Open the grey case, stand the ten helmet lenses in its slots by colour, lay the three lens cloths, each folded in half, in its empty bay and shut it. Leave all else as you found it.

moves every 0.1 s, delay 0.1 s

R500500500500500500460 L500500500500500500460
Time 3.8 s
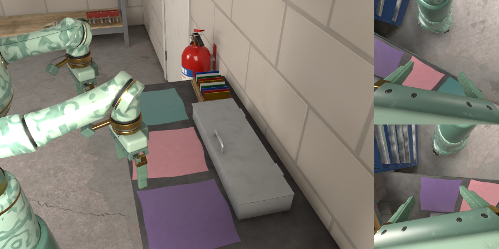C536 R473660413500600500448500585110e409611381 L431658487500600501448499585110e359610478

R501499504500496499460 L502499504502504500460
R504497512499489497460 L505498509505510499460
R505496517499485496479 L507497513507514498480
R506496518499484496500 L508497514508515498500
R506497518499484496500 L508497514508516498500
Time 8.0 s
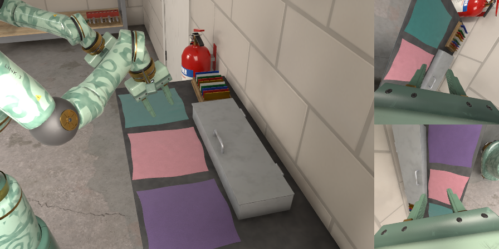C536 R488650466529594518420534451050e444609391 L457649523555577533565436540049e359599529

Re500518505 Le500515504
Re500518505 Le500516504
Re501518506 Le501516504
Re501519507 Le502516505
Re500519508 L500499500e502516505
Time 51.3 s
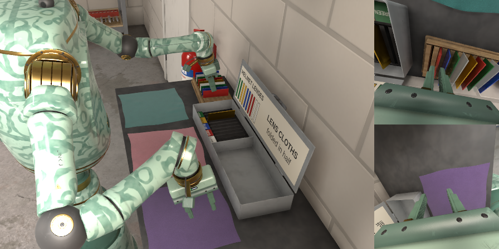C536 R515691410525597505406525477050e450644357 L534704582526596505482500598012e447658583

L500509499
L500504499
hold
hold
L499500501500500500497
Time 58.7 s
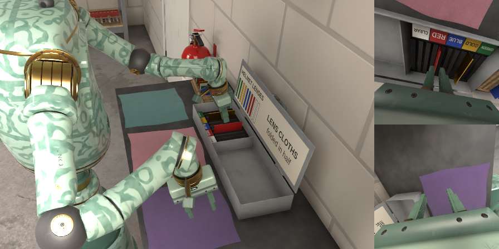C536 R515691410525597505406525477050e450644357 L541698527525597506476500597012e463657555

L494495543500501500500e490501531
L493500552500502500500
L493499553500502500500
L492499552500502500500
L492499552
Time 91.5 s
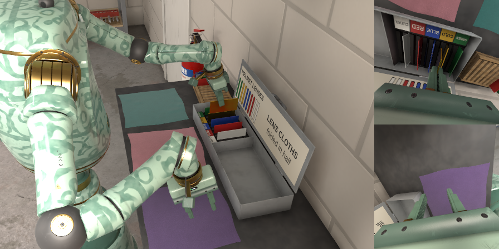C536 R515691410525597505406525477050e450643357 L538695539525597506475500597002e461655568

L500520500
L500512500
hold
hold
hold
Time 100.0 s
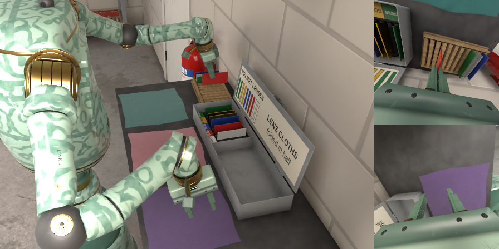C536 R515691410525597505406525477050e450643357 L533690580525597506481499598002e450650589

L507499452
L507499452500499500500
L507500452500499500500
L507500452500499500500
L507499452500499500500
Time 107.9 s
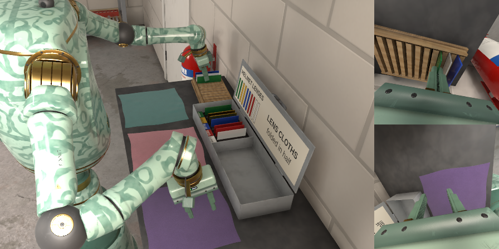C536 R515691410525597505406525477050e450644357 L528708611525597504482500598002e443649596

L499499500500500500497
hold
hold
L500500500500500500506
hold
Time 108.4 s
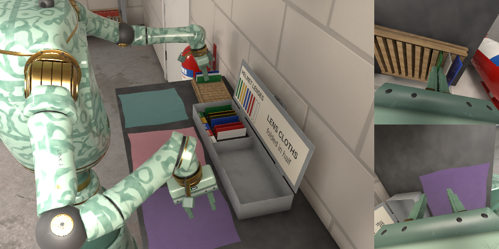C536 R515691410525597505406525477050e450644357 L528708611525597504482500598002e443649596

hold
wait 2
L500494500
L500487500501500499500
L499479500
L499474499500500500500
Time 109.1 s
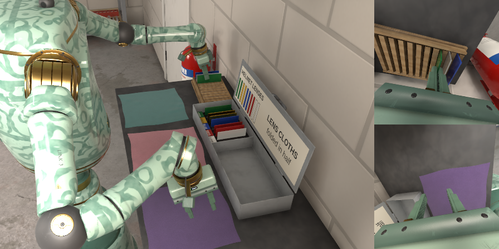C536 R515691410525597505406525477050e450644357 L528704611526596505482500598002e442648597

L501472494
L503473488
L504479479
L504485471
L504493462
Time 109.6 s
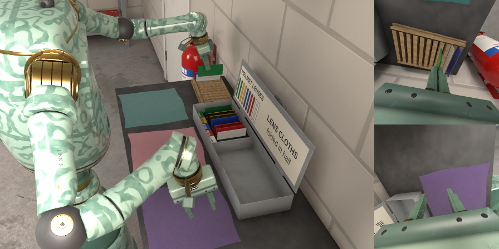C536 R515691410525597505406525477050e450644357 L529691604526596505482500598002e444645598

L504498457500499500500
L505500455
L505500455500498501500
L504500455
L504500455499499500500
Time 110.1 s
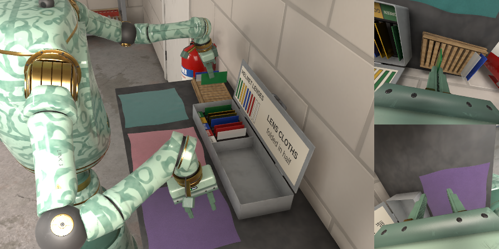C536 R515691410525597505406525477050e450644357 L532690581525597506479499598002e449649591

L504500455499499500500
L505499455500498500500
L505499455
L504500456500499500500
L504504466
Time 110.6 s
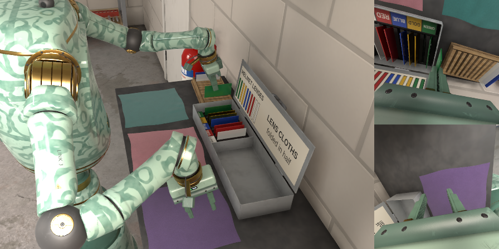C536 R515691410525597505406525477050e450644357 L535690557525597506477500597002e457651581

L503509479
L502516490
L500520497
L499522500
L500520501
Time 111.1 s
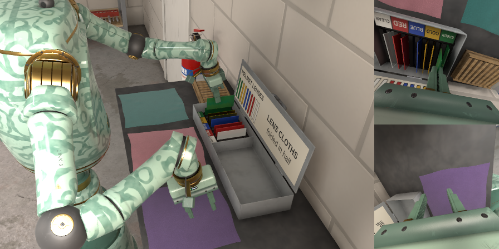C536 R515691410525597505406525477050e450644357 L536698549525597506476500597002e457654576

L500512501
L500503500
L499500500
hold
hold
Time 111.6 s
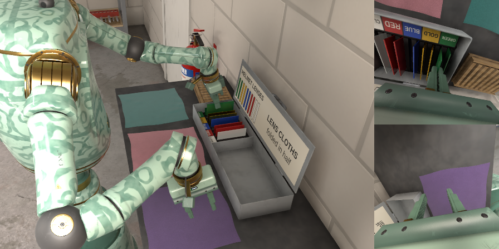C536 R515691410525597505406525477050e450644357 L536702549525597506476500597002e457655575

hold
L500501500500499500500
L500503500
L500505500
L500505500
L499505500
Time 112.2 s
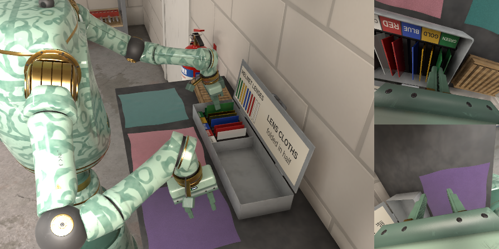C536 R515691410525597505406525477050e450644357 L536704549525597507476500597002e456655575

L499505500
L500505500
L500505500
L499506500
L499506500
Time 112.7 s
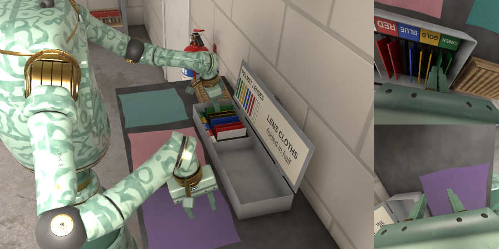C536 R515691410525597505406525477050e450644357 L536707549525597507476500597002e456656574

L500505500
L500504500
hold
hold
hold
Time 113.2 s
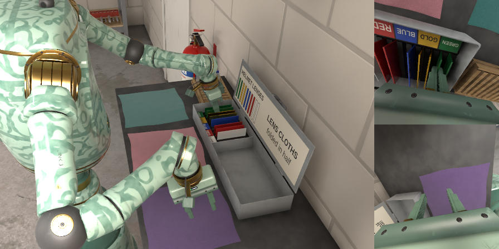C536 R515691410525597505406525477050e450644357 L536709549525597507476500597002e456657574

L500499500500500500510
hold
hold
hold
hold
hold
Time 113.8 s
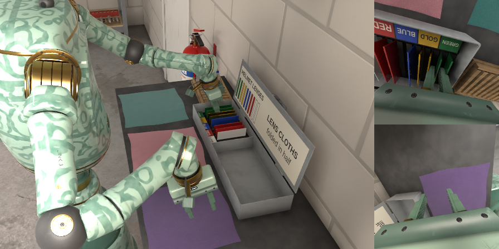C536 R515691410525597505406525477050e450644357 L536709549525597507476500597012e456657574

hold
hold
L499495500
L499490500
L500484500
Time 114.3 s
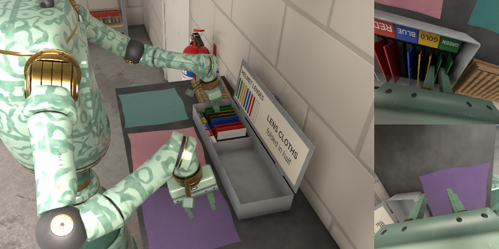C536 R515691410525597505406525477050e450644357 L536708549525597507476500597012e456656574

L500480500
L499479504
L497480510
L496487526
L495495541500501500500
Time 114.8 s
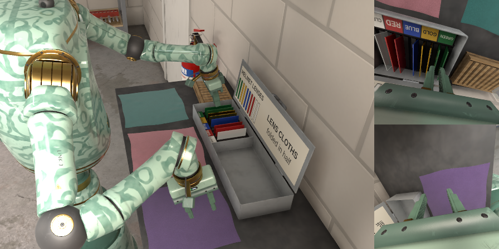C536 R515691410525597505406525477050e450644357 L535698552526596506476500597012e455654579

L494499548
L494499548499501500500
L494499548500502500500
L494499548
L494500548500501500500
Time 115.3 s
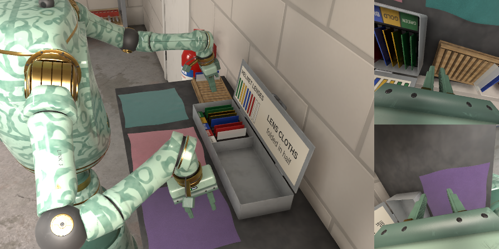C536 R515691410525597505406525477050e450644357 L532697577525597506478500598012e448650591

L494500548
L494499548500501500500
L494498548500501500500
L494499548500502500500
L494499545
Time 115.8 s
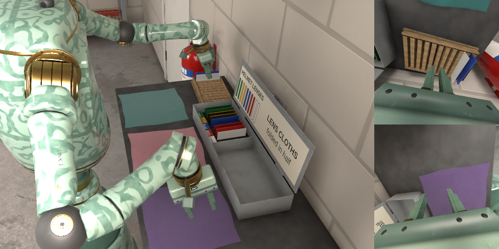C536 R515691410525597505406525477050e450644357 L529697603525597505480500598012e443646598

L495502533
L496506520
L498512508
L499515502
L500516499
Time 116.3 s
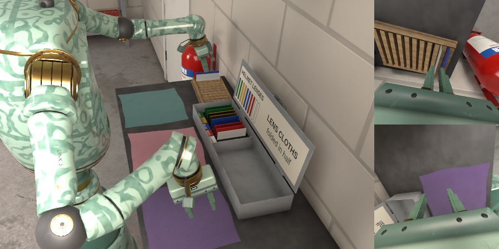C536 R515691410525597505406525477050e450644357 L527701616525597504481500598012e443646598

L500515499
L499513500
L499509500
L500505500
hold
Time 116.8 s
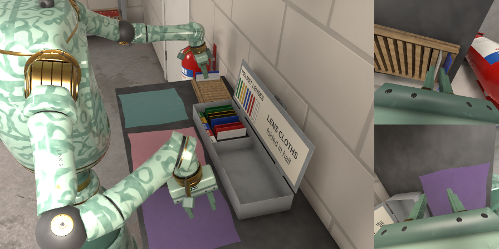C536 R515691410525597505406525477050e450644357 L527707616525597504481500598012e444647597

hold
hold
L499499500500500500497
hold
L499500500500500500497
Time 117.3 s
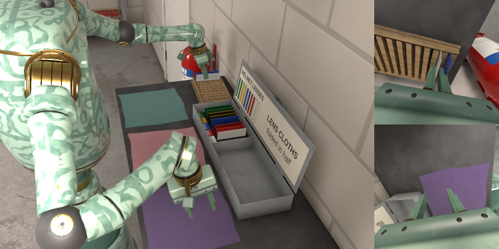C536 R515691410525597505406525477050e450644357 L527708616525597505481500598008e444647597

hold
L500500500500500500497
hold
hold
L500500500500500500506
hold
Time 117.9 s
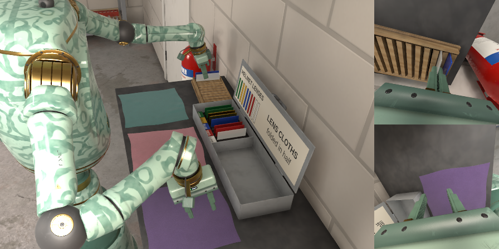C536 R515691410525597505406525477050e450644357 L527708616525597504481500598002e444647597

hold
hold
hold
L499494500
L499487500
L500479500501501499500
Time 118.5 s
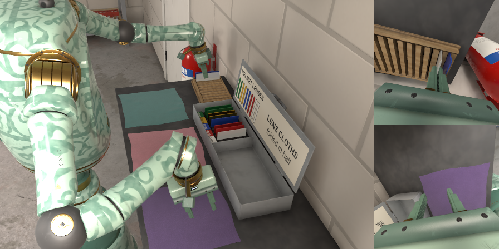C536 R515691410525597505406525477050e450644357 L527705616525597504482500598002e443647597

L501474499
L501472494500500500500
L502473488
L504478479
L504486470
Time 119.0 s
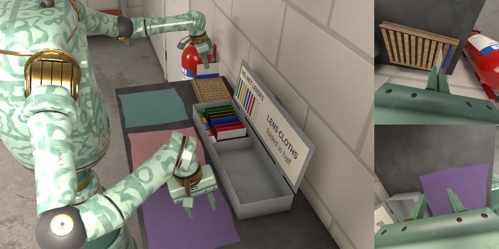C536 R515691410525597505406525477050e450644357 L528692611526596505482500598002e442644600

L506493461
L507498455
L508500453500499500500
L508500452
L508499452499499501500
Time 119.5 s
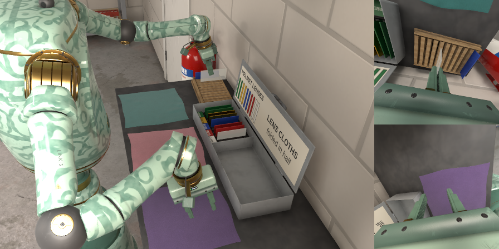C536 R515691410525597505406525477050e450644357 L532690587526596506481499598002e447647594

L507499453
L507500453500499500500
L508500453
L508500453
L508500452
